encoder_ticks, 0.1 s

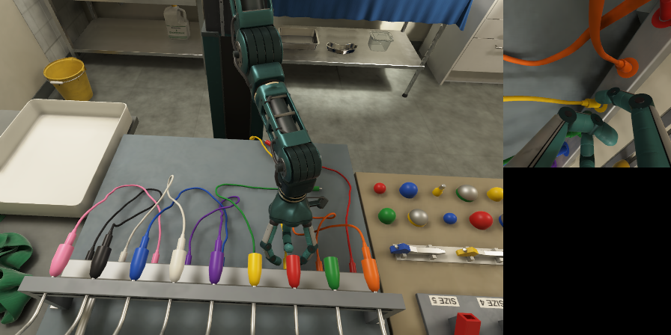R joints -19 36 46 0 -81 19, 629 155 904, 64 0 -77, 77 -1 64, 33, tips 0 29 106, 19 11 147, -20 11 147. Torso joints 824. Base. Camera 859 68 1526, -61 0 -79, -3 100 3
1833,2452,2567,2049,1124,2268,33,0,29,106,19,11,147,-20,11,147,824,0,0,2048

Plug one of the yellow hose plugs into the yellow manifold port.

1833,2452,2569,2049,1123,2269,40,0,29,106,24,13,150,-23,14,150,824,0,0,2048
